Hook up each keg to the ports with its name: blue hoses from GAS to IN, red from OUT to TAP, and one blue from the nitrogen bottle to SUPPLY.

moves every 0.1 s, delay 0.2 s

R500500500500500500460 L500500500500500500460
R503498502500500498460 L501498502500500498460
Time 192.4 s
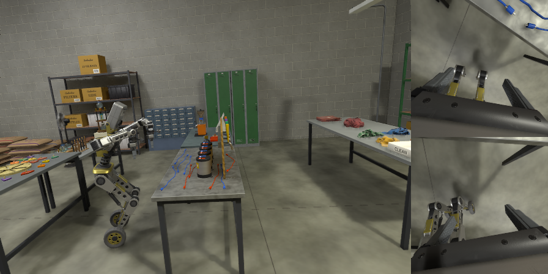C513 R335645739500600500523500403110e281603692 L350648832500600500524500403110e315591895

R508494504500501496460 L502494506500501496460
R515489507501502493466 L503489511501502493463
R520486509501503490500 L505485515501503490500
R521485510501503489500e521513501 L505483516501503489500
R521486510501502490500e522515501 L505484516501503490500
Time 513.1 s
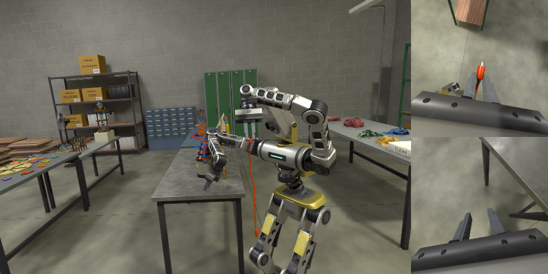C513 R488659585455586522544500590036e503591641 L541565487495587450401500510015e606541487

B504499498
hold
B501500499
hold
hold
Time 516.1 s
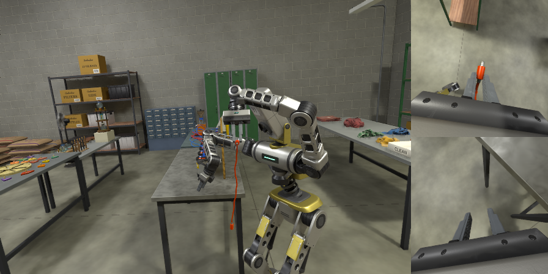C513 R479659584456586524548500588036e497591640 L528565484493587451401500515015e593541481

B505500497
B505500497
B505500497
B505500497
B505500497
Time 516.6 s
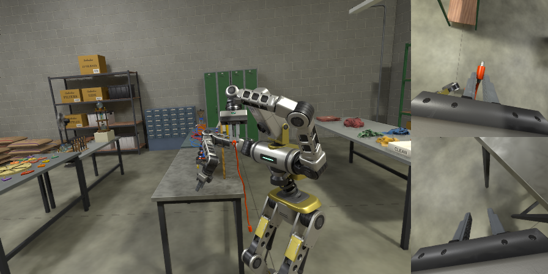C513 R477659584456586525549500587036e496591640 L525565483492587451401500516015e589541479

B505500497
B504500498
B504500498
B503500498
B503500498
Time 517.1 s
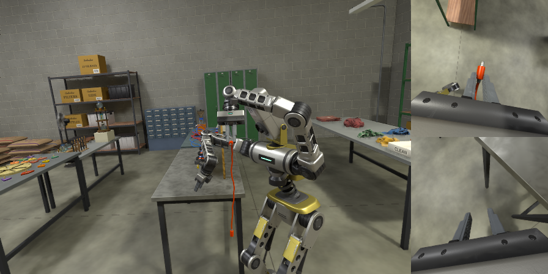C513 R475659584456586525550500587036e494591640 L522565483492587451401500517015e586541478

B503500498
B503500498
B503500498
hold
B502500499
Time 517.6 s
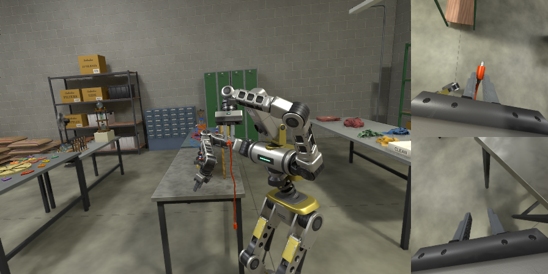C513 R474659584457586525550500586036e494591640 L520565483491587451402500518015e585541478

hold
B501500499
hold
B501500500
B504500498
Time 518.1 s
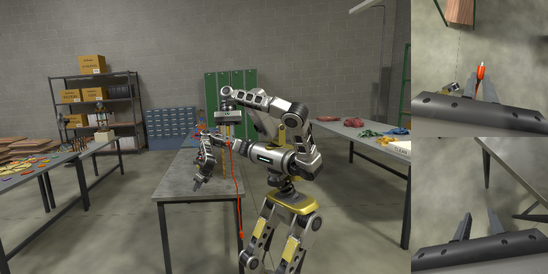C513 R473659585457586525551500586036e493591640 L519565483491587451402500518015e584541477

B514500492
B529499482
B542499475
B546499473
B541499476
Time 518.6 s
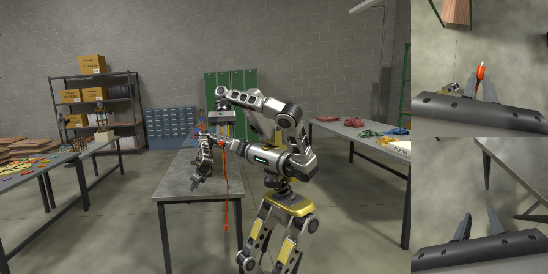C513 R465659585458586527555500584036e487591639 L505565481488587451403500523015e570541472

L501499501 B528500484
L502499501 B511500493
hold
B498500500
B501500499
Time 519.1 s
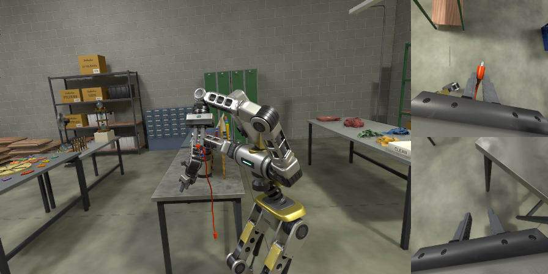C513 R455659585460587530559500581036e480591638 L490565479486587452404500528015e554541468

B504500498
B505500497
B506500497
B507500496
B508500496
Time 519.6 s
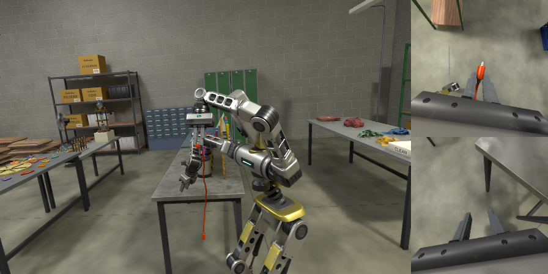C513 R454659586460586530560500580036e479591638 L488565479486587452404500528015e552541467

B508500495
B508500495
B509500495
B510500494
B510500494
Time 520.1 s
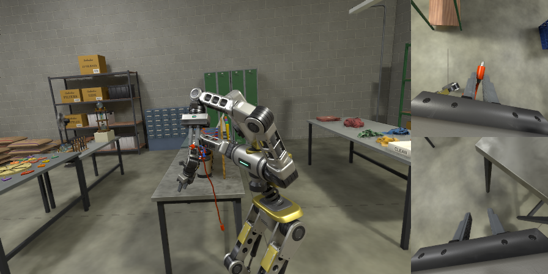C513 R450659586460586531561500579036e477591638 L483565479485587452405500530015e546541466

B510500494
B510500494
B511500494
B511500494
B510500494
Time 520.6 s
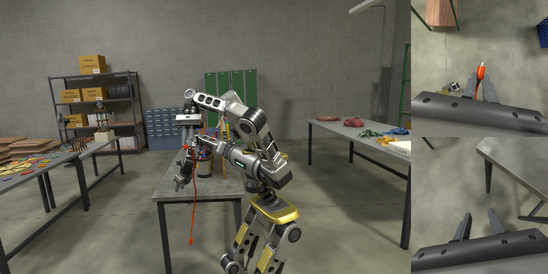C513 R446659587461586532563500578036e474591638 L476565479484587453405500532015e540541464

B510500494
B510500494
B509500494
B509500494
B508500495
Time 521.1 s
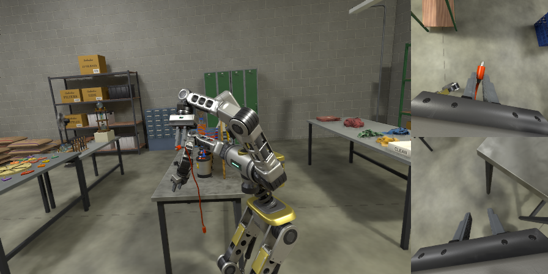C513 R442659587462586532565500576036e471591638 L469565479483587453406500534015e533541463

B508500496
B507499496
B506499496
R500500500 B505500497
B504501497
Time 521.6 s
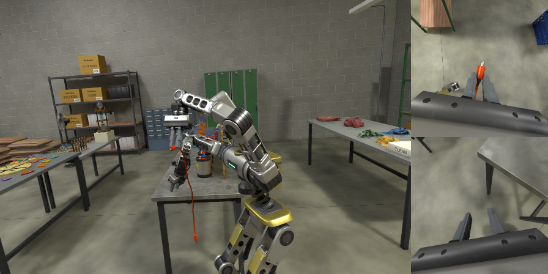C513 R438659588462586533566500575036e468591639 L464565479482587453407500536015e526541462

B503500498
B502500499
hold
B501500500
hold
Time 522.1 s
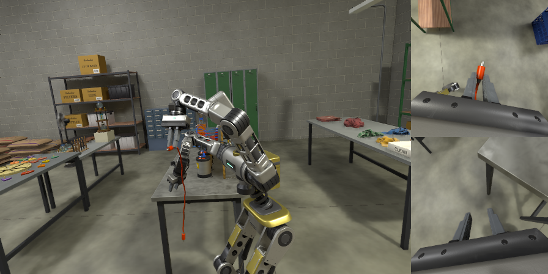C513 R437659588463587533567500575036e468591638 L462565479482587453407500537015e525541461

B501500499
hold
B501500499
B502500499
B502500499
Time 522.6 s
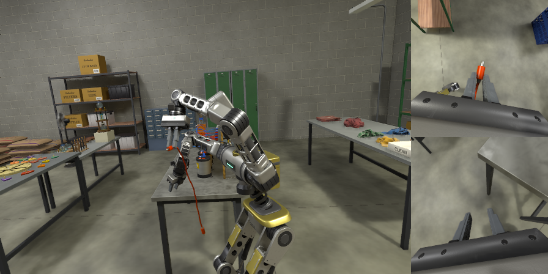C513 R437659588463586534567500574036e467591639 L462565479481587454407500537015e524541461

B502500499
B503500498
B503500498
B503500498
B504500498
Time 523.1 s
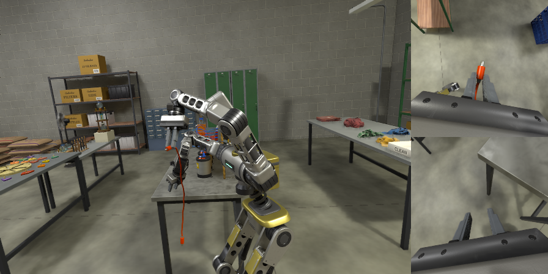C513 R436659589463586534567500574036e467591639 L460565479481587454407500538015e523541461

B504500498
B504500498
B504500497
B505500497
B505500497
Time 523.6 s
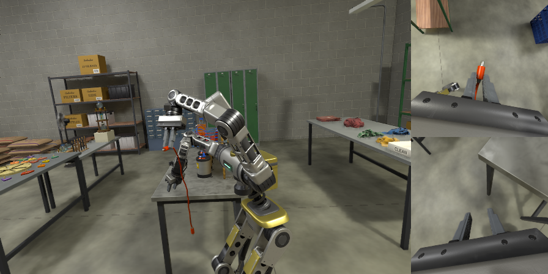C513 R434659589463586534568500573036e466591639 L457565480481587454408500538015e519541461

B505500497
B505500497
B505500497
B505500497
B505500497
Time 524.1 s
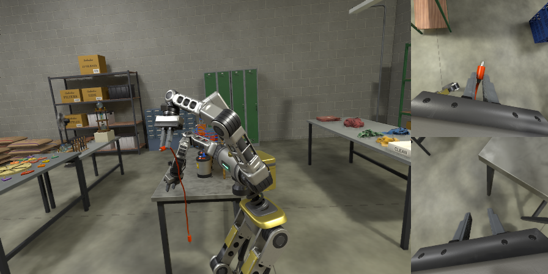C513 R432659589463586534569500573036e464591639 L454565480480587454408500539015e516541460

B505500497
B505500497
B506500497
B506500497
B505500497
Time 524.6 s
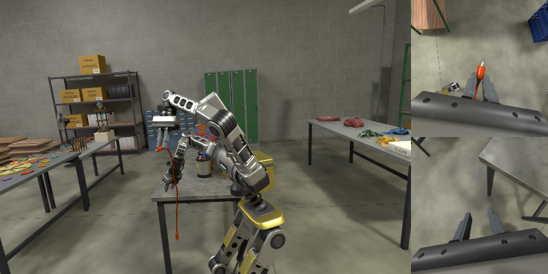C513 R430659590464586535570500572036e462591639 L451565480480587454409500541015e512541459

B505500497
B505500497
B505500497
B505500497
B505500497
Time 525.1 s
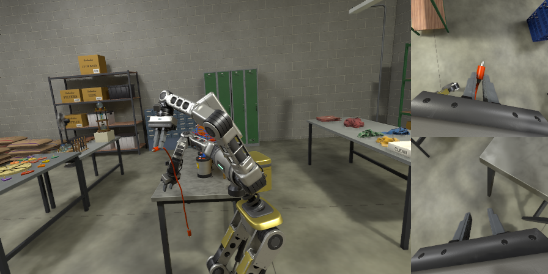C513 R428659590464586535570500571036e461591639 L447565480479587454409500542015e508541459

B504500497
B504500497
B504500498
B504500498
B503500498
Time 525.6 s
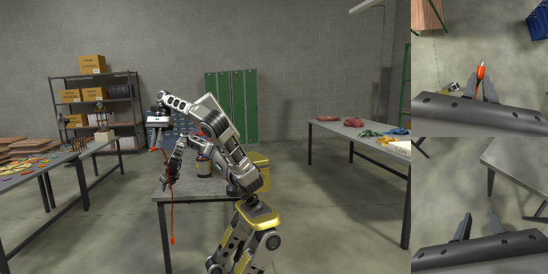C513 R426659591465586536571500570036e460591639 L444565481479587455409500543015e506541459

B503500498
B503500498
B503500498
hold
B502500499
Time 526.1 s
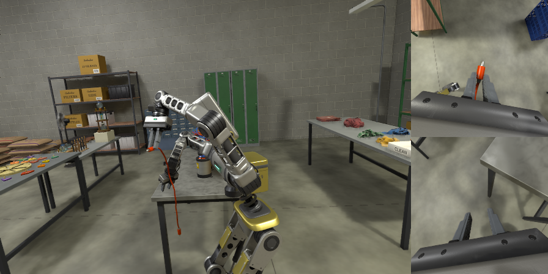C513 R425659591465586536572500570036e459591639 L442565481478587455410500543015e503541459

hold
B501500499
hold
B501500500
B503500498
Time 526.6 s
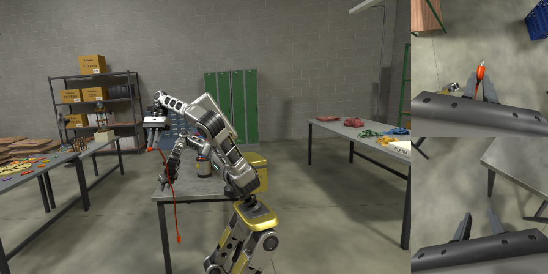C513 R425659591465586536572500570036e458591639 L441565481478587455410500544015e502541458

B514500492
B529499483
B542499475
L496501501 B547499472
B542499475
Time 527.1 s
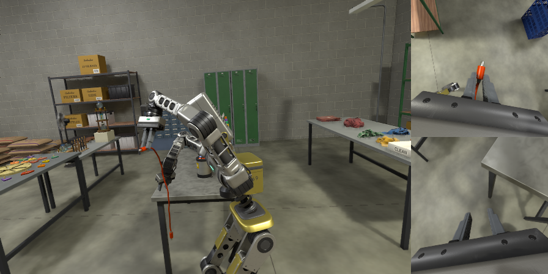C513 R419659593466586537574500567036e455591640 L431565482476586456412500547015e494541458

B530499482
L503499500 B513500492
hold
B499500500
B501500499
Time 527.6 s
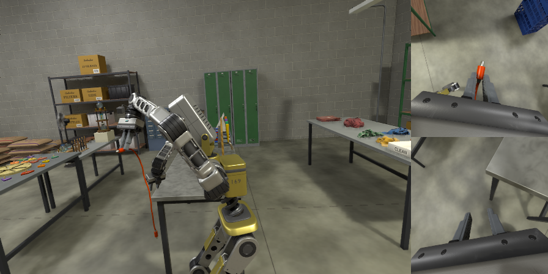C513 R406659598469587539579500562036e445591642 L411565486474587457415500553015e470541458

B503500498
B505500498
B506500497
B507500496
B507500495
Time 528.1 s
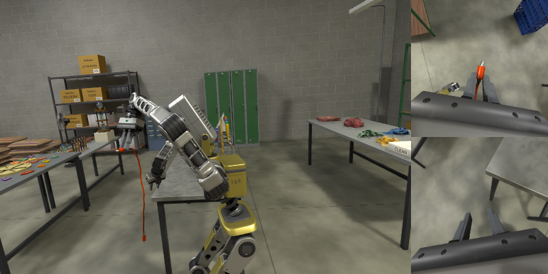C513 R405659598469586540579500561036e444591642 L410565487473587458415500553015e468541457

B508500495
B508500495
B509500495
B510500495
B510500494
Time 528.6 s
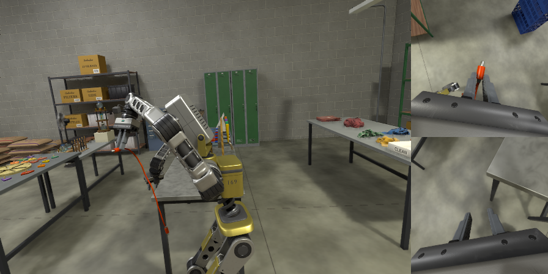C513 R402659599470586540580500560036e442591643 L405565488473587458416500555015e462541458

B510500494
B510500494
B510500494
B511500494
L500500500 B511500494
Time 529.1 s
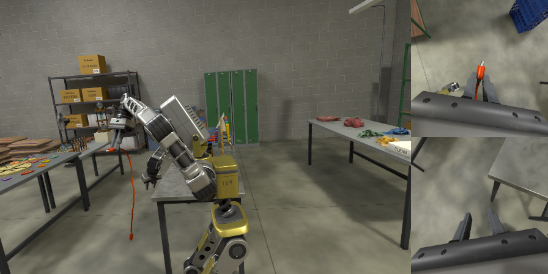C513 R398659601471586541582500558036e439591643 L398565489472587459418500557015e455541458

B510500494
B509500494
B509500494
B509500494
B509500495
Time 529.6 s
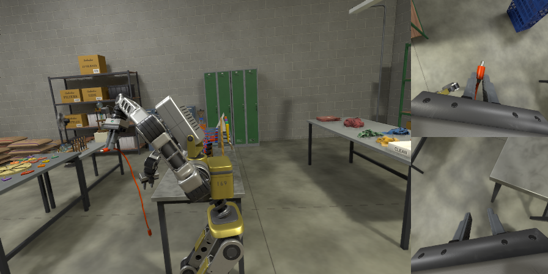C513 R395659603472586542583500556036e436591644 L392565491471587459419500559015e448541458

B508500495
B507499496
B506499496
B505500497
B505501497
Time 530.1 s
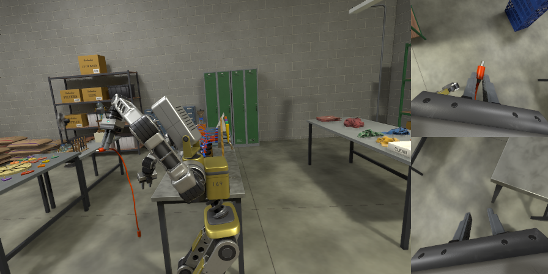C513 R392659604473586542584500555036e434591645 L387565493470587460420500560015e443541459

B504500498
hold
B501500499
hold
hold
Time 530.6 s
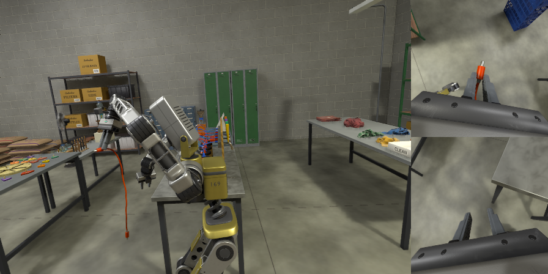C513 R391659605473586542584500554036e433591645 L385565494470587460420500561015e440541459

B501500500
hold
B501500499
B502500499
hold
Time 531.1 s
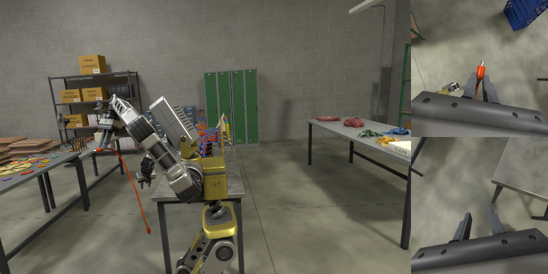C513 R390659605473586542584500554036e433591645 L384565494470587460421500561015e440541459

B502500499
B503500498
B504500498
B503500498
B503500498
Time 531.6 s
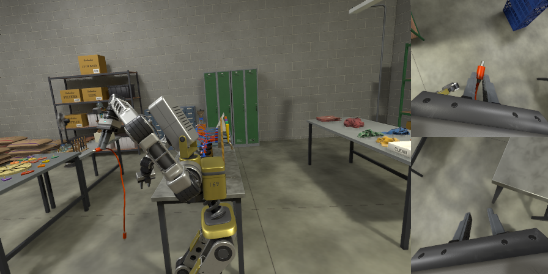C513 R389659606473586543585500553036e432591645 L383565494469587460421500561015e438541460

B504500498
B504500497
B504500497
B505500497
B505500498
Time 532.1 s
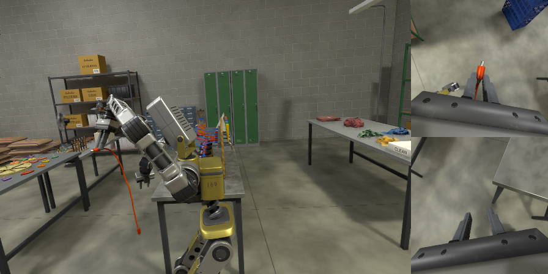C513 R388659606474586543585500552036e431591646 L380565495469587461421500562015e436541460

B505500497
B505500497
B505500497
B505500497
B505500497
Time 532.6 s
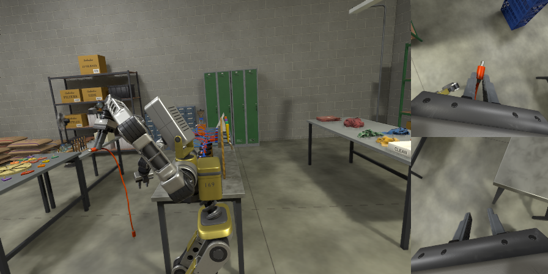C513 R386659607474586543586500551036e430591646 L377565496469587461422500563015e431541460

B505500497
B505500497
B505500497
B506500497
B506500497
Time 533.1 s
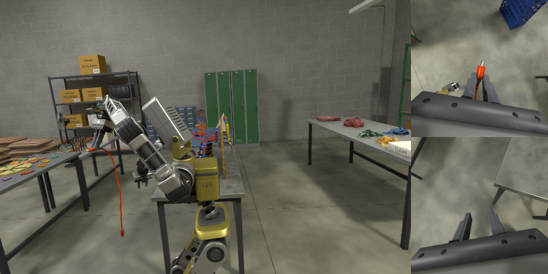C513 R384659608475586543586500550036e428591647 L374565497468587461423500564015e428541461

B505500497
B505500497
B505500497
B505500497
B504500497
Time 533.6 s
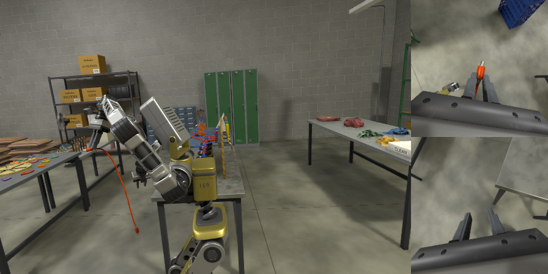C513 R382659609475586544587500550036e427591647 L371565498468587462424500565015e425541461

B504500497
B504500497
B504500498
B504500498
B504500498
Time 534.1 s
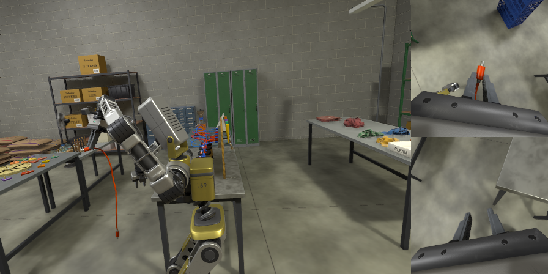C513 R380659611476586544587500548036e426591648 L368565500467587462424500565015e421541462

B503500498
B503500498
B503500498
hold
B502500499
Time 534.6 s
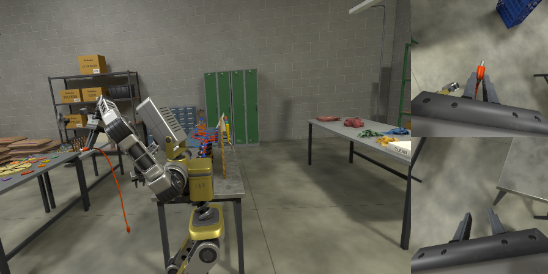C513 R379659611476586544588500548036e425591648 L366565500467587462425500566015e419541462

hold
B501500499
B501500499
hold
B501500500
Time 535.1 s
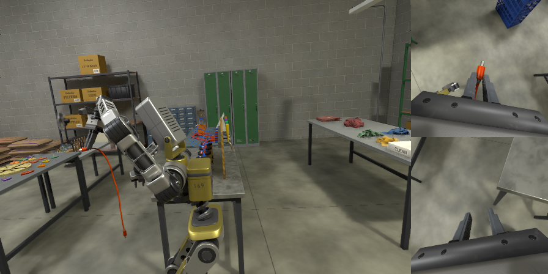C513 R379659612476586544588500547036e424591649 L365565501467587463425500566015e418541463

B506500497
B511500494
B510500494
hold
hold
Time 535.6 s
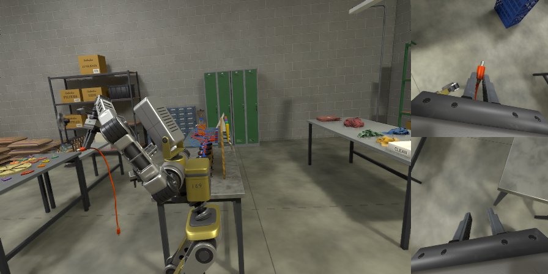C513 R377659613477586544589500547036e423591649 L362565502466587463426500567015e415541463

hold
hold
hold
hold
hold
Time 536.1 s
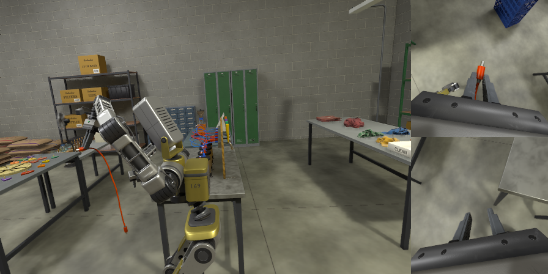C513 R377659613477586545589500546036e423591649 L361565502466587463426500567015e413541463

hold
B509500493
B523500481
B538499470
B545498464
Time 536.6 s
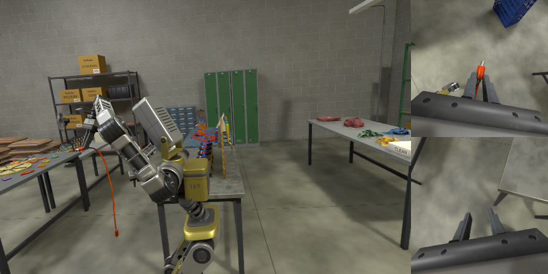C513 R376658614477586545589500545036e422591650 L359565504465586464427499568015e412541464

R500501501 B543499466
L501499501 B532499474
B515500487
R501499499 L503499499
B499500501
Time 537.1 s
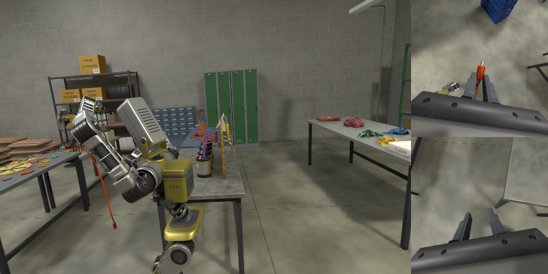C513 R365659627483587547594500534036e416591656 L335565519462587468435500576015e382541474

B501500499
B503500497
B504500496
B505500496
B507500495
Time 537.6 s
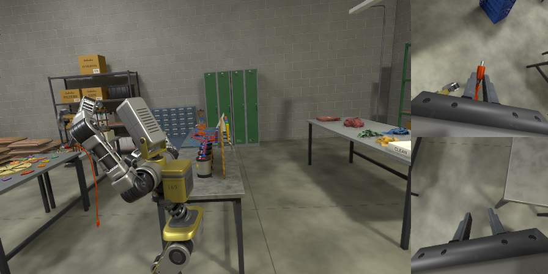C513 R365659627483586547594500534036e416591656 L335565519462587468436500577015e382541473

B508500495
B508500494
B508500493
B509500493
B509500492
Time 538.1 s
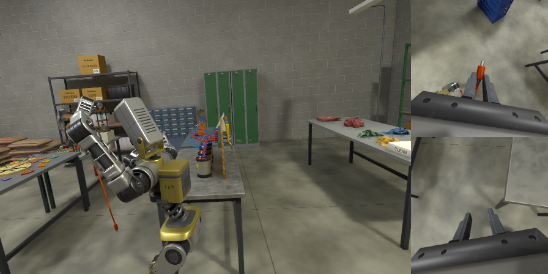C513 R363659629484586548595500532036e415591657 L331565522461587469437500578015e377541475

B510500492
B510500492
B510499492
B510499491
B511500491
